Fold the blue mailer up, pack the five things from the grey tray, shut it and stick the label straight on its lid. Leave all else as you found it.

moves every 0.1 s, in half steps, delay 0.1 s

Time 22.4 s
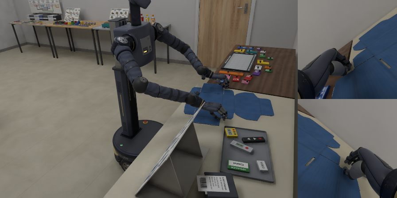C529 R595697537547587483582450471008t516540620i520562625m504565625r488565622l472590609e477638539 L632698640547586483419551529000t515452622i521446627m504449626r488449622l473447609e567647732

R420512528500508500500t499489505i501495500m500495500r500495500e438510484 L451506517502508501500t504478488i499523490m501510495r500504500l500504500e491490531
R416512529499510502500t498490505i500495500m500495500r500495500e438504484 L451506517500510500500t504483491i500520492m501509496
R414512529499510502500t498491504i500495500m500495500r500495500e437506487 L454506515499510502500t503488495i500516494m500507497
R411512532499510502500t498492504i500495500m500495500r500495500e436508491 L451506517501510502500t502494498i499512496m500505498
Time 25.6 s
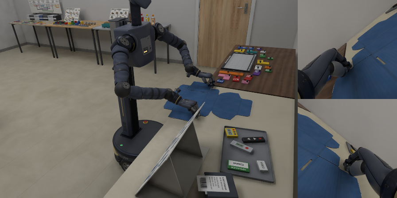C529 R562698548543587476576450458000t515545622i522552626m504550625r488551622l472590609e455640534 L608698647544586475424550542000t513454622i521451625m503451626r488453622l472451609e562642746

R481508509t501501500i499492497m500498499e487502500 Lt503498500i499503498m501501498r500496500l500497500
R474508509t501500500i499493497e484500499 Lt503497499i499505498m501502498r500498500
R474508511t501502500 Lt503496499m501503498
R473510513t501503499i499493497 Lt503494498i499506497l500499500
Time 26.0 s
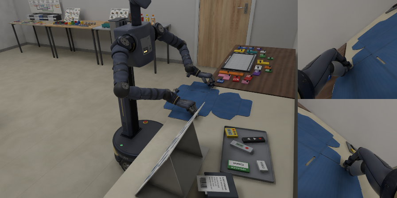C529 R558698549544586475576450458000t515545622i522552626m504550625r488551622l472590609e452641534 L608698647544586475424550542000t513453622i521449626m504449625r488450621l472448609e562642746

R476508511t502504499 Lt503493498i499507497m500504498
R483508507t502505499i499492497m500497499 Li499508497m500505498
Rt502506498m500497498 Lt503495498i499506497m500504498
Rt502503499i499493497 Lt502503501i500502500m500502500
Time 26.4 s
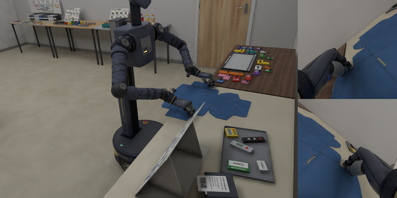C529 R555698551544586475575450458000t514546622i522551626m504550625r488551622l472590609e450641534 L608698647544587475424550542000t513453622i521450626m504449626r488449621l472447609e562642746

Rt501496501i500497499m500499500 L502508501500500500500t502504501i500501500m500501500
Ri500498499 Lt501503500m500501499
Rt500496501m500499500 L499508502t502498498i500504498m500503498
R499502502t500496501i500501501 L502502501500502500500t502493496i500506498m500504498r500499500
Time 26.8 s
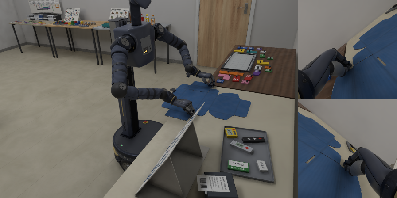C529 R555698551544586475575450458000t514545622i522551626m504550626r488551622l472590609e450641534 L608698647544586475425551542000t513454621i522448626m503449626r488449621l472447609e561642746

R507472511503500505500t500486502i501509502m500509501r499505501l501501500 L509474497498510499500t501504500i501497500m500495500r499491502l498492502
R515442525504500507500t500469503i503526503m499527502r498524502l501502499 L519446491494518498500t500524503i501479503m499478502r499478502l498482502
R516440557507500512500t500461501i501536501m500537501r498535501l500503499e541488496 L523446492491530495500t500534503i501465502m499471502r500469500l500474501
R514464586509500517500t500469500i500532498m501527499r498532499l500503499e561502506 L520464496488540492500t500533502i501472500m501475500l501479499
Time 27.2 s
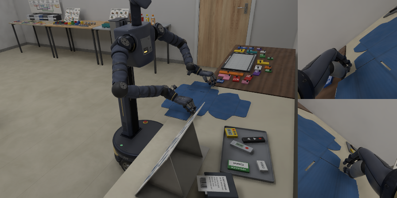C529 R556692554541588477577453457015t514531624i523562628m503561627r487559623l472590609e451639533 L610693646543585470428552546002t514460622i523443627m503442626r487440623l470439611e563639748

R512480598511500520500t500483499i497517497m501514498r500518498e572514517 L518476497486544492500i498485497m501485498r501488498l501487499
R511486595511500520500m500508499r501508498e572518526 L516484496486544492500t501508500r500495499l501491498
R508492571507500517500m500505499r502504499 L509490497489534495500
R504494543505500510500t501500500 L504496499494522498500r500499500l501497499
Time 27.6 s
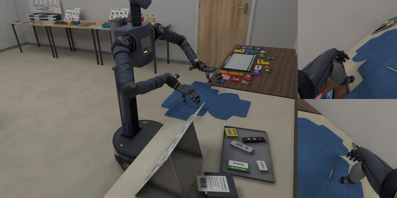C529 R559686576527595485583469454075t514501624i522592626m504590626r486591622l472593608e468642538 L614686644534578448451562561062t514492624i522415626m503416625r487416622l472415610e559636754

R503496530504500507500t501501500i499500499 L500492485493518496500
R503496530505500506500 L503494490495514496500t501499501i499501500m501500500
R503496530505500506500 L508502507498510499500e436584477
R503496532504500507500 L510498509497512497500t500499500e437582466
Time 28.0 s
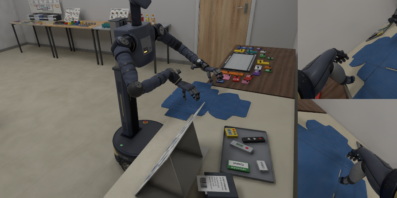C529 R559686582523597487584474453075t515501624i521592625m504592625r488593621l472593608e472643540 L614685642529576442459565564062t515492624i522415626m504415625r487415622l472413609e552646753

R506494550505500510500 L511498505495520496500e452574450
R509490576510500516500 L515490498490534493500
R512492593511500520500e576514554 L517490493486544492500
R514498600510500522500e577512563 L517490491486546492500
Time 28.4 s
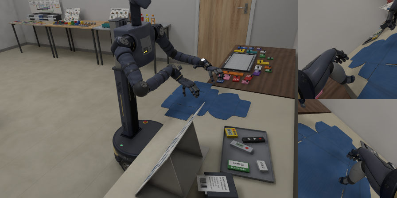C529 R560684594515599493586484452075t515502624i521592625m504592625r488593621l472593608e481646546 L617684643521573435472568567060t515491624i521416626m504415625r488415622l472413609e542662742

R511526581509500517500e552520557 L512508487487540494500
R504562549505500510500e515528540 L503532482489532495500
R500568521503500505500 L498534480495520496500
R500542506 L497514489499508498500
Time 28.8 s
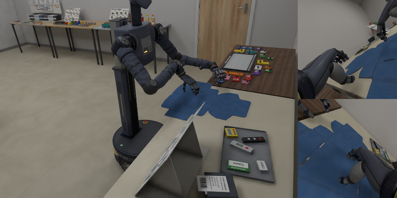C529 R562693612501600499587498451075t515502624i521592625m504592625r488593621l472593608e492651559 L619687639502564423497577564060t515491624i521416626m504415625r488415622l472413609e552664726

R499522502 L498502499500502500500
R498518501
R500514500 L500500500
hold
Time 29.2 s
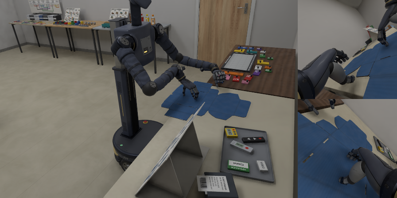C529 R562697612502600499587498451076t515501624i521592625m504592625r488593621l472593608e491653559 L618688639501564423499577564060t515491624i521416626m504415625r488415622l472413609e552664725

R499508498
Rt501501501
hold
R498508499497500495500t501502501
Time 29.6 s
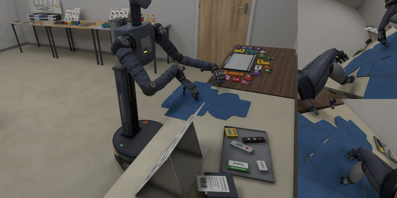C529 R562697612501600500587499451076t515501624i521592625m504592625r488593621l472593608e491653559 L618688639501564423499577564060t515491624i521416626m504415625r488415622l472413609e552664725

R498508501493502489500
R497508503491502487500m500501501
R497508503490500484500 L501502498
R496508501491500483500t502503501 L501502498500502500500
